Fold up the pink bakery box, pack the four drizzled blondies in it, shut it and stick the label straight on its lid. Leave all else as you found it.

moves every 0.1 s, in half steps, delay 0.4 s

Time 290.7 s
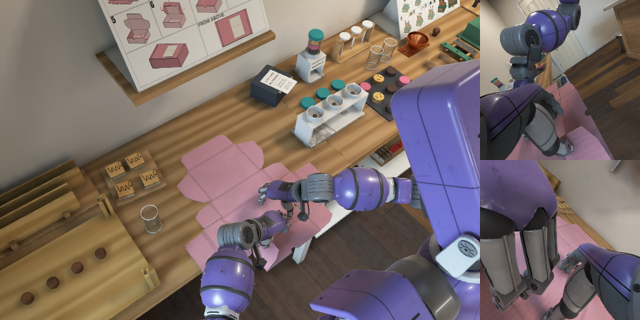C554 R532781400499600501416499554080t515500624i521594626m504594625r488594622e628736389 L531774374513598512428518433050t515486625i521420625m504420625r488420622e496725280

Ri500495501m500496500
Ri500497500 Lt500500499
Rt500511500i500497500 L499502502
Rt500510500 L498502503t500501499
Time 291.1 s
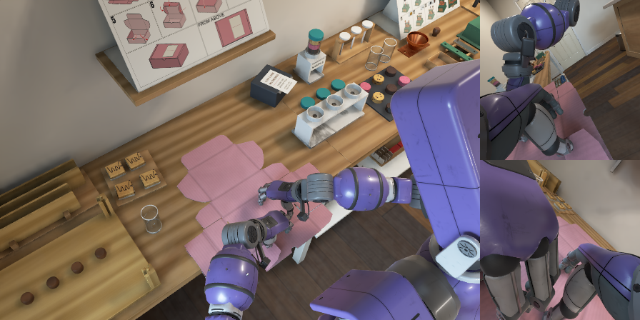C554 R532781400499600501416499554080t515500624i521594626m504595625r488594622e628736389 L532776375513598512427517433049t515484625i521420625m504420625r488420622e497727282

Rt501507500i500498500 Lt500501500
Rt500503501
Rt501501501i500499500m500498501 Lt500501501
Rt501500500
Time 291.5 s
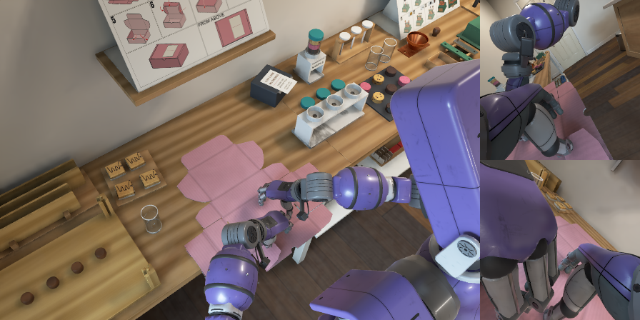C554 R532781400500600500415500553075t515503625i521592626m504594625r488594622e628735389 L532776375513598512428518433049t515484624i521420625m504420625r488420622e497727282

Rt500499500i500501500 L488488493502500497500t500499500r500503500
L464462481508500493500t500492499i500505500m500502500
R505514496502500501500t500499500m500499500 L433452479511500488500t501482497i500510499m500505499
R506512495508500506500t500498500 L399460494515500484500t502473494i500516498m500508499
R508512496516500512500 L384466508524494488500t499505501i500499500m500501501
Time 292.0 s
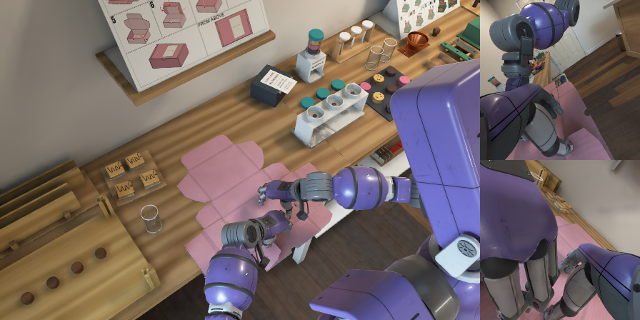C554 R531781401500600500415500553074t515504625i521591626m504593625r488594622e628735389 L532776375513598512428518433050t515485624i521420625m504420625r488420622e497727283

R509510494522500517500 L385462513538482496500
R510510493527500518500m500500501 L399462511549474502500m500497501
R510510493527500520500 L407460510557470508500t500507501
R510510493529500522500e538518466 L414462511557468511500
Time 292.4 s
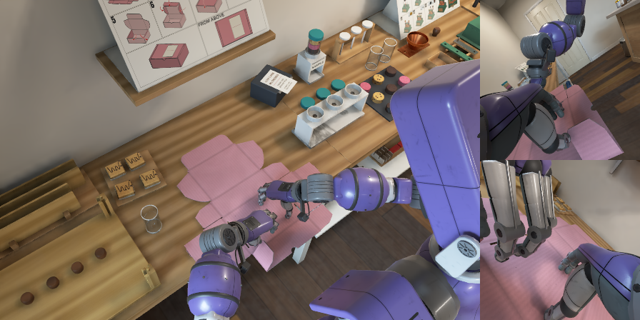C554 R532781400497600503415496553074t514504625i521592626m503593625r488594622e629736389 L519768372521596519429528435027t516469622i521430625m504425624r488423622e494722277

R509510494530500523500e535518464 L420464513556468509500
R509510494530500523500 L428486516550474510500
R508510496527500520500 L443518522538486509500
R507510498524500518500 L462540531527496508500
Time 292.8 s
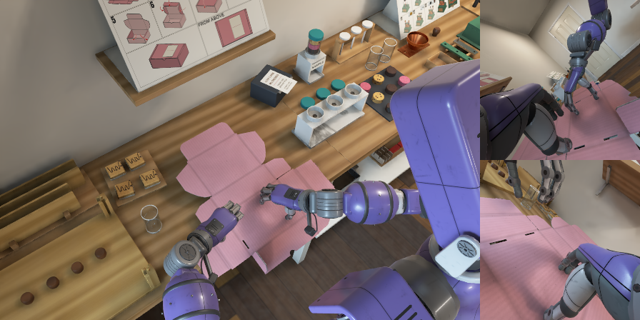C554 R532780400484597520417475551075t514503625i521592626m504593625r488594622e636739383 L496758376515583554440551438043t515482624i521424625m504424625r488423622e496724269

R506510499521500516500 L474550535520502507500
R504510501514502511500 L493544532514504505500
L513524530
L525506524497502500500
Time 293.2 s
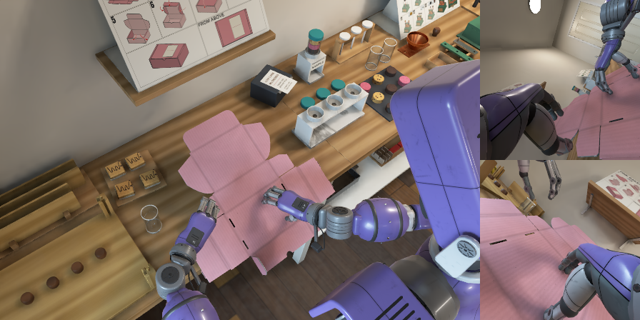C554 R533779398469586539423453543075t515503625i521592626m504593625r488594622e642743375 L480755380498559581446567449044t515483625i521424625m504423625r488423622e506734271

L528496519487502500500
L524488511477504500500e478484476
L522480507471506498500e462470474
L524476505468508499500
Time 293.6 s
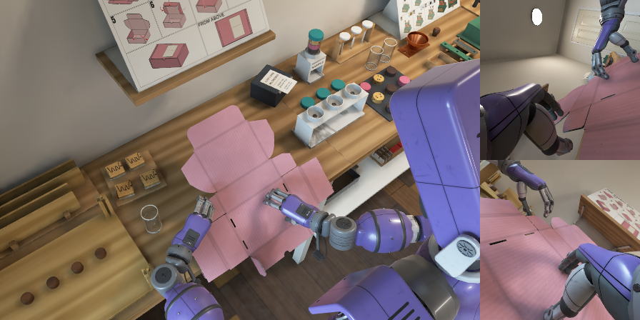C554 R534779398463579548427443538075t515503625i521592626m504593625r488594622e644745370 L478762387498550587443571458044t515483625i521424625m504423625r488423622e509737284

L526476505467510500500
L528476503467510500500
L528472503468512499500t500498500
L534472505468514499500t500497499
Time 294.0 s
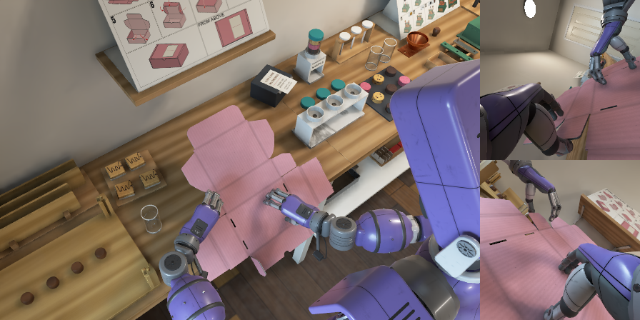C554 R534779398463579548427443538075t514503625i521592626m504593625r488594622e644745370 L483760389500562579442564450045t515484625i521424625m504423625r488423622e505734280

L542472511467514500500
L547480521466514505500
L550490530470512507500t501498500
L551500541473512510500
